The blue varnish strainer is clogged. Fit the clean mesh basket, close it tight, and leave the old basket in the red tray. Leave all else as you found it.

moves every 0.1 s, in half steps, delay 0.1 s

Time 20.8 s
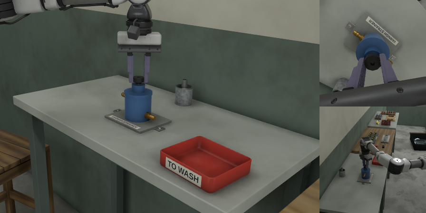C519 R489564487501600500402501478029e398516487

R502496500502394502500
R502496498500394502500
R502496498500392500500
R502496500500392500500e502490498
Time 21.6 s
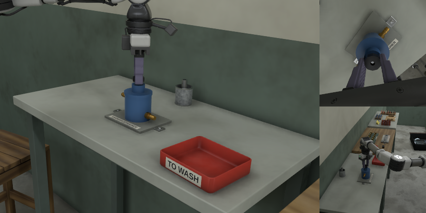C519 R489564487500600500523500403029e398511486

R502494500500392500500
R502494500502394500500
R502494500502394500500
R502494500500392500500
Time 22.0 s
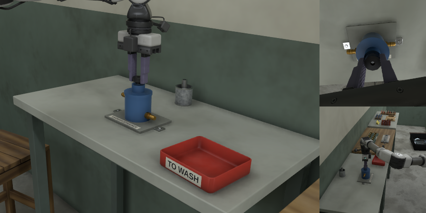C519 R489564487500600500586500448029e398507485

R502494500502392502500
R500494500502394502500
R500494500500394502500e501482494
R500494502500394502500
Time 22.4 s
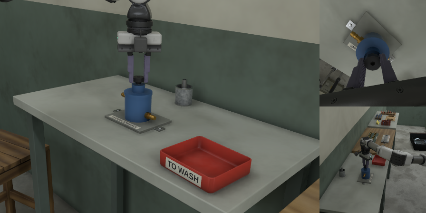C519 R489564487501600500597500525029e398502484

R500492500502394502500
R500492500502392502500
R500492500500400502500
R500492500500438502500
